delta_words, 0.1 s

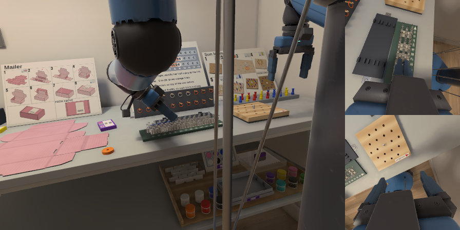R 374 87 649, 1 99 14, 100 0 -2, 94. L -17 193 636, 65 74 20, 30 0 -95, 6. Base. Camera 250, -2 28 96, 100 8 0

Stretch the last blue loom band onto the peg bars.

R right 0 L up 7 tipaway 0 close 3 B500500500
